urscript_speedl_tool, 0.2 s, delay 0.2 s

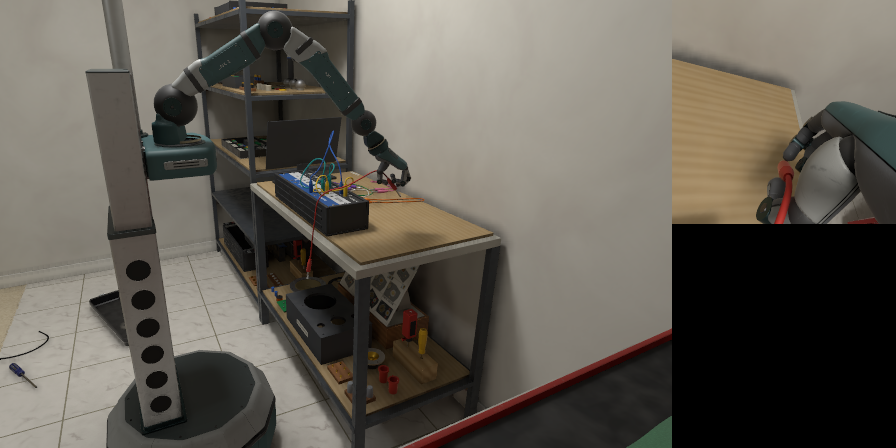R 183 389 1390, -7 98 19, 99 9 -11, 14, tips 18 26 106, 17 66 107, 7 44 74. Base. Camera 1339, 0 35 94, 100 0 0

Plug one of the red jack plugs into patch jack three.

speedl(in_tool([0.000, 0.000, 0.000, 0.00, 0.00, 0.00]), a=5)
rq_move(233)
set_thumb([0.000, -0.010, 0.021])
set_index([-0.009, 0.019, 0.039])
set_middle([0.000, 0.000, 0.005])
set_base([0.000, 0.000, 0.00])
